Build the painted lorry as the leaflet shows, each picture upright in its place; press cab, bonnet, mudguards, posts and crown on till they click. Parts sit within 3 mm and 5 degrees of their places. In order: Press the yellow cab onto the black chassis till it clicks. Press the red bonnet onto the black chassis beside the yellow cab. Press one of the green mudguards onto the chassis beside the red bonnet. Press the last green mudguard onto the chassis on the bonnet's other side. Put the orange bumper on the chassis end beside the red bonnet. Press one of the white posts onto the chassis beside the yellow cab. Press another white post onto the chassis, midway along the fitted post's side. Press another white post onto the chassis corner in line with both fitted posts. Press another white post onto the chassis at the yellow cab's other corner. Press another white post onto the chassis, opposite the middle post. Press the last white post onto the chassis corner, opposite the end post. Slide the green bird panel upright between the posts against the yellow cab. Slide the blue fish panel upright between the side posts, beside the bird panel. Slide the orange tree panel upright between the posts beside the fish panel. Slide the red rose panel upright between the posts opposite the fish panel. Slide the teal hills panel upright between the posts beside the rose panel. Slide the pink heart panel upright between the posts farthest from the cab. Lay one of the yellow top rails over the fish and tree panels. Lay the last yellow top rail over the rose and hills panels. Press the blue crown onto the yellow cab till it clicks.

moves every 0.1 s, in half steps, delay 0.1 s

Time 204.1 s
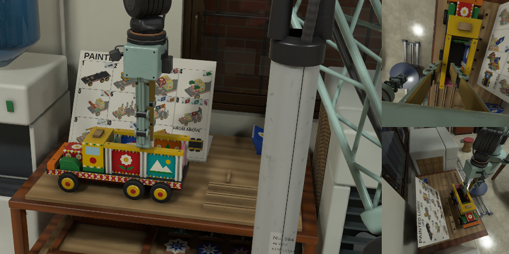C524 R478643562500600501516499599040e527488481

R570498547498500500540
R580512557498500500540
R584512558500500500540
R588512560502500498530
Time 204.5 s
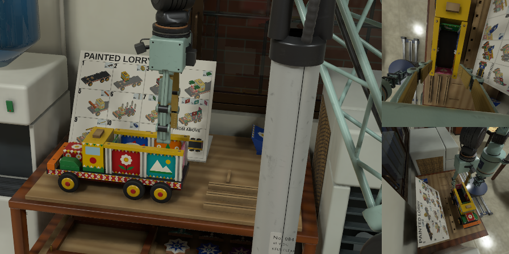C524 R493642572499600499516501599097e535488486

R587514562
R584514562
R583516564
R581518565
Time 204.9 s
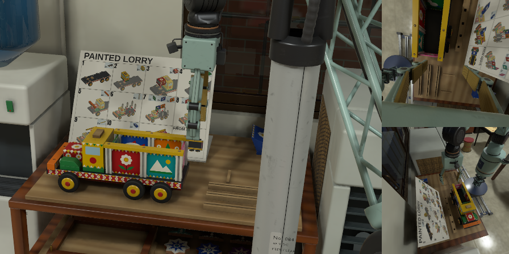C524 R512645586499600499515501599120e544492494

R579518567502498498500
R579522567
R576524571
R574524570
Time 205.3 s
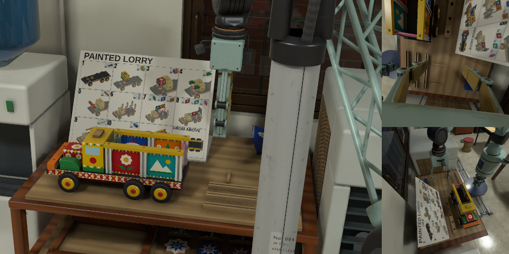C524 R529649601499600499515501599120e553499505

R572526572
R572528574
R570530574
R568530573
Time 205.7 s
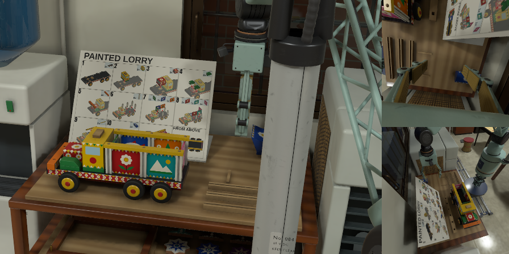C524 R547656618499600498515502599120e563512519

R565532575
R562532572
R555528565
R543522551
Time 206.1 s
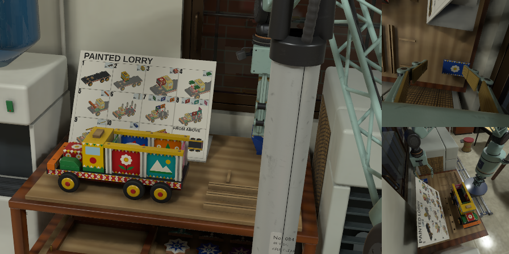C524 R561662634499600498515502599120e570525530

R531516537
R519510523
R510504514
hold
